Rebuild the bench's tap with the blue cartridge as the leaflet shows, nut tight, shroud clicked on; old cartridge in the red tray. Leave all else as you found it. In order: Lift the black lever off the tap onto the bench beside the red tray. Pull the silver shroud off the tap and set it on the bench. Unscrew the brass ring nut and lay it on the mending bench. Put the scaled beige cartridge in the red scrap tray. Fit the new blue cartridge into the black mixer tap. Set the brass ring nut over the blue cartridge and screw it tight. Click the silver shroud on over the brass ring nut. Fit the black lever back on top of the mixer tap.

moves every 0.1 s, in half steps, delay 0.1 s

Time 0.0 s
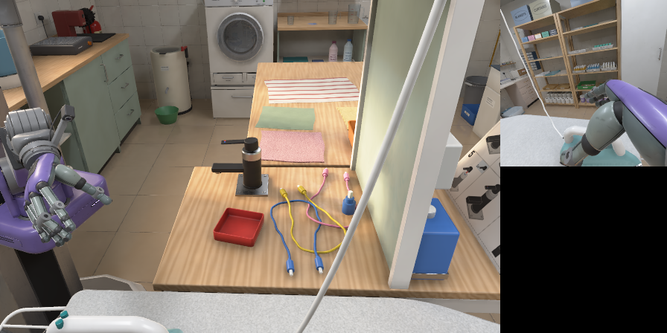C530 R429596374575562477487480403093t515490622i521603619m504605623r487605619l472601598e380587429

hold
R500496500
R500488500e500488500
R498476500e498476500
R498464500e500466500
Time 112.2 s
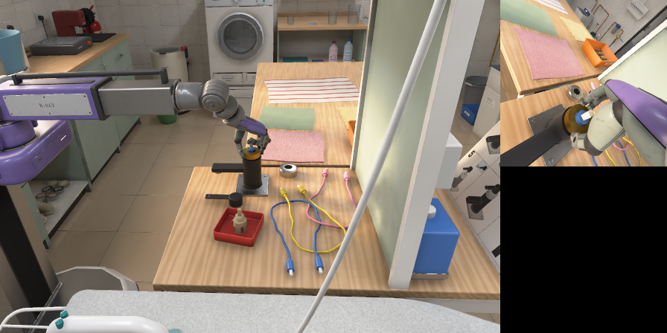C530 R497636500499600500593501536043t513518622i524576623m507576623r492528568l484530559e449587488

R498498502498602498500r500500497l500501499
R498496502498602498500
R500496502498602500500
R500496502498604500500t506537486m499479493r500501497
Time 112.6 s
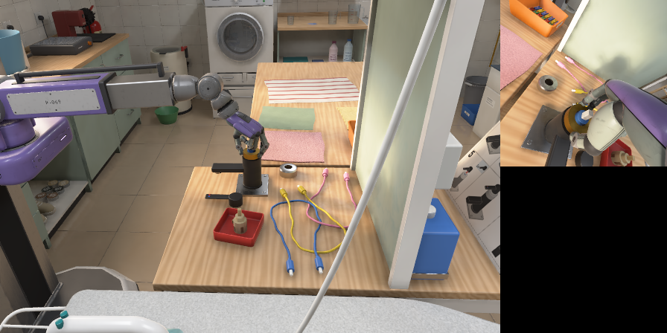C530 R497636500499600501593501464043t513518622i524576623m506575623r492528566l483531557e444587504

R500496502498602500500
R502496502496584499500
R502496500496562499500
R502496500498534500500
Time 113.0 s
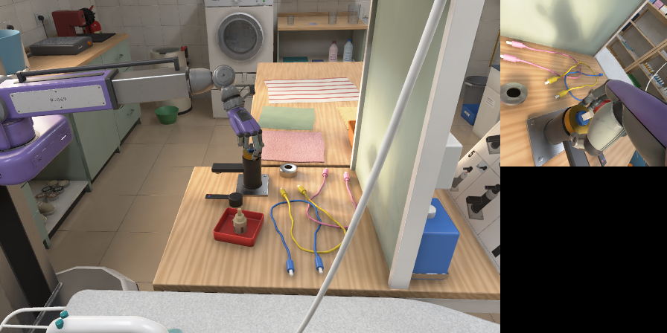C530 R496636500500600500553500415043t512517622i524576623m506575623r492529565l483531557e453587519

Rt509538486m500480493
hold
hold
R500496500500514498500
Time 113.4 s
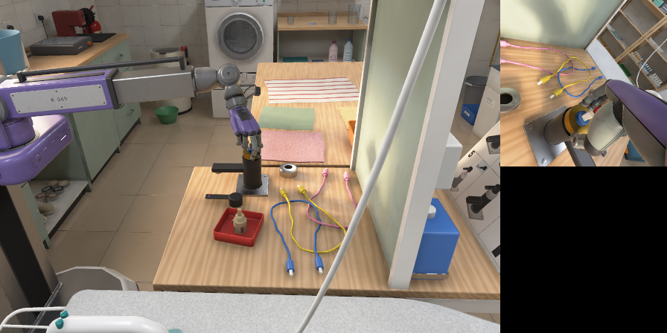C530 R496636500499600500544500410043t513517622i524576623m506575623r492529565l483531556e456587521

R500496500500528498500
R502496500500542500500
R502496500500554500500
R502496500498562500500
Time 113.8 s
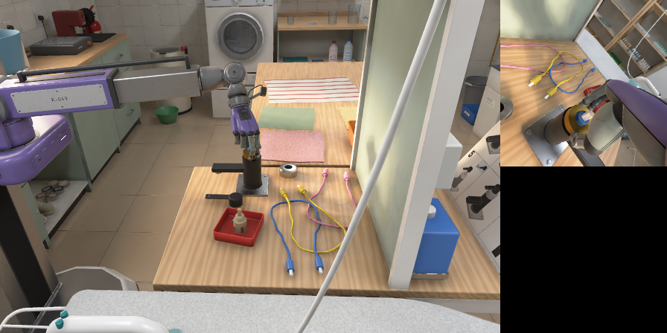C530 R496636500499600500523501403043t513517622i524576623m506575623r492529565l483531556e460587523

R502496500498560500500
R502496498500550500500t511538486
R500496498500538500500
R498496500500522500500
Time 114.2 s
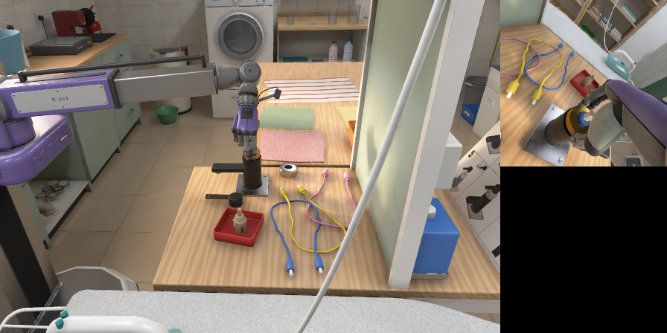C530 R497636500500600500486500401043t511517622i525574623m506576623r492529565l483531556e471587526

Rt512538485m499478493
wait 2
R496496499500504500500t507520495i498490499m500488497r500500499
R496496497500502500500t499500500i500499500m501500500r500500501l501500500
R498496498500484500500t499499500i500501500r499500500l500500499
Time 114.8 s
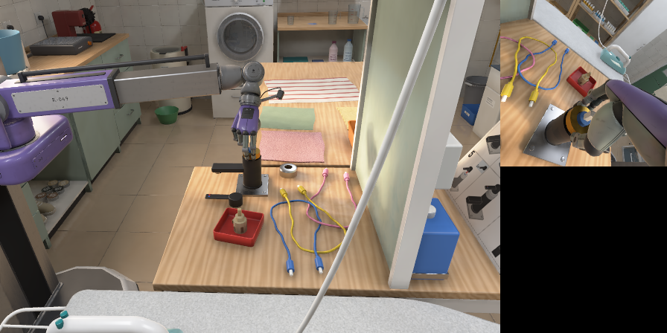C530 R497636500500600500480500402043t512518622i525575623m506576623r492529565l483531556e474587526

R498496500500460500500m500501500r500500499l499500500
R498498500500430500500t500500499i499501500r500500499l500500501
R498498498500406498500m500501500l500500501
R498498498500396498500t500496500i500504500m500504500r500500501
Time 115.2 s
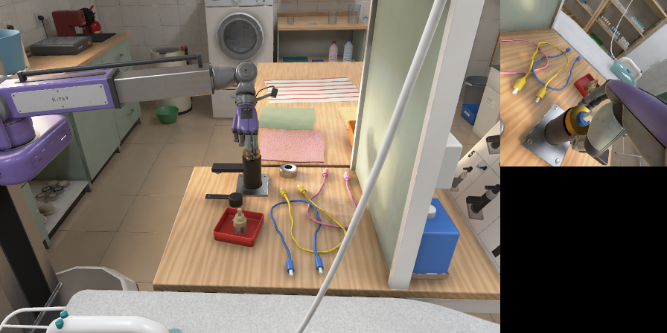C530 R497636500499600500508500400048t511515622i525577623m506579624r492529565l483531556e466587525

R496498497500394498500t502494500i500506500m500506499r500501505l500499505
R496498497500392498500t503496501i499505500m500504500r500501505l500501509
R496496497502392498500t504501501i499498500m500496500r499503512l499502513
R498496498502394498500t502504501m500495500r499502509
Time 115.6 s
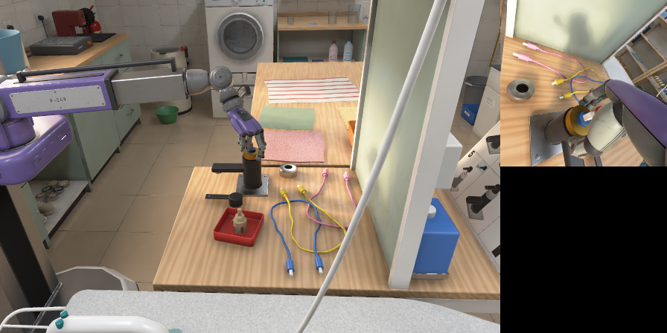C530 R497636500499600499575501434058t513510622i525582623m506584623r492529569l483530561e449587515

R498498498502398498500t501506500m500494500
R499498496503416496500t500505500i500497500m500494500
R499496496503438496500i500496500m500494500
R498498498502466498500t500498500i500495500m500499500
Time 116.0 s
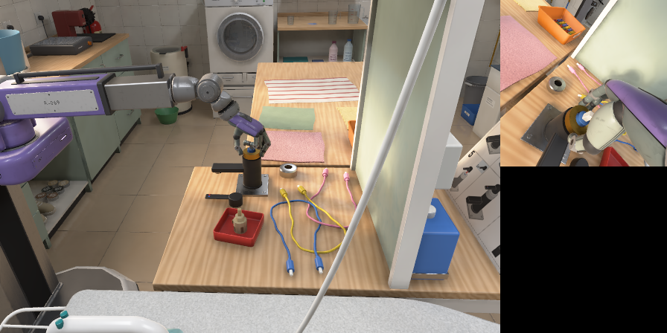C530 R497636500499600499600501499048t515515622i524578623m506578623r491531578l481532570e444587499

Rt500500499i500498500m500497499
Rt501515497i499492499m500491497r500499498l501500499
Rt502529492i498485498m499484495r500499496l501499496
Rt503538488i498480496m499479493l502499496
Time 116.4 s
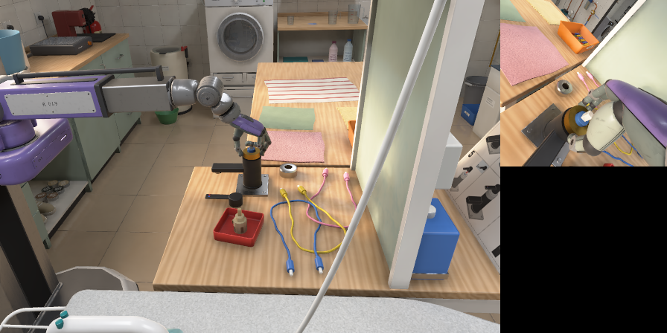C530 R497636500500600500599500514046t515515622i524576623m506576623r491531578l482532570e445587495

R496498499500504500500t504536488i498480496r500499496l502499496
R496498499500512500500t504537487i498478495m500478492r500499496l502500496
R496498499500524500500r500499496l501500496
R496498497500536500500t506537487r500499496l501499496
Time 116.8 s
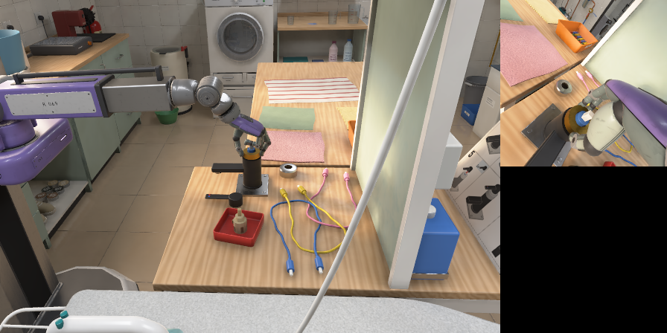C530 R497636500500600500599500510043t513517622i524575623m506575623r492530574l483531564e444587496

R496498497500538500500i497480496r500499496l500499496
R496498497500532500500t510537487m498477492r500499496l500500496
R497498495500522500500t514537487r500499496
Rr500500496l500501498
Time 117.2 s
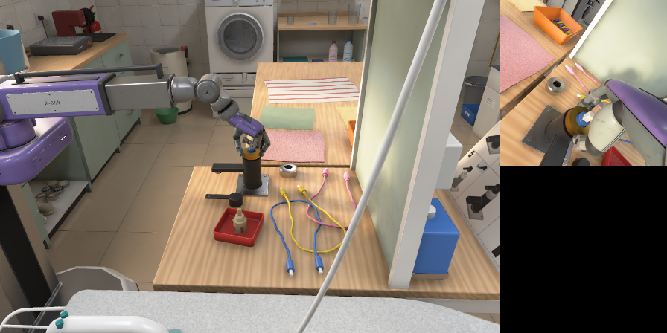C530 R497636501500600500599500488043t507517621i525574623m508576623r492529569l483531559e444587502

R496498497t516537487i496480496r500500496
hold
Rt516537486r500500497
R498498500500504500500
R498498500500512500500
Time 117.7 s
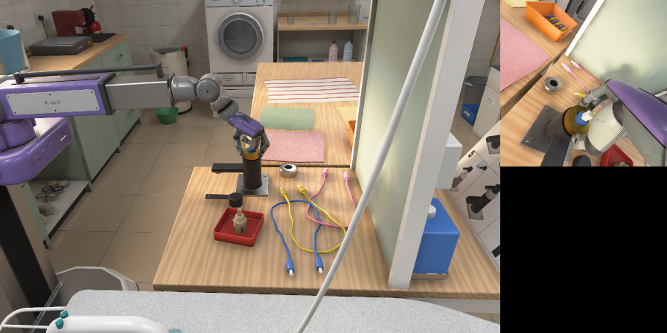C530 R497636500500600500599500484042t510517622i526575623m507575623r492528565l483531557e444587502

R498498500500522500500
R498498500500526500500
R496498497500526500500
Rt513538486i495479495
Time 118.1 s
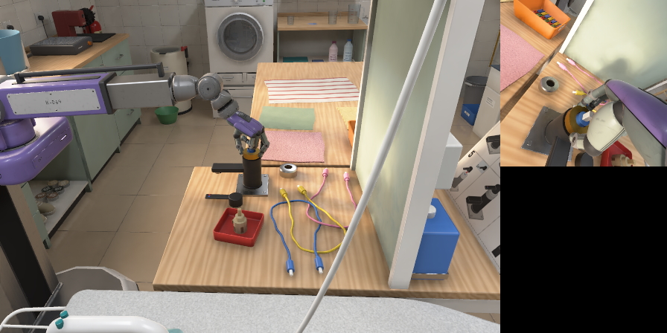C530 R497636500500600500596500473043t513517622i526574623m507575623r492528565l483532556e444587505

R496498497500508500500
hold
hold
Rt510529492i497484497m499483495
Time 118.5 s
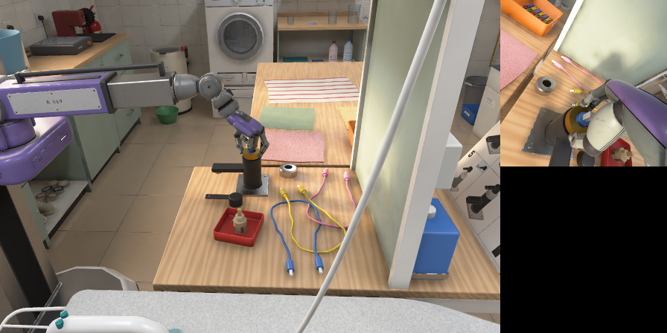C530 R497636501500600500595500467043t515516622i525574623m507575623r492528565l483532556e444587506

R496496497500506500500t503510498i499495499m500494498r500500499
Rt499500500i500501500m500501500r500499500
Rt500499500r499500500
Ri499500500r500500499
R498498498t501499500i499500500m500501500r500500499
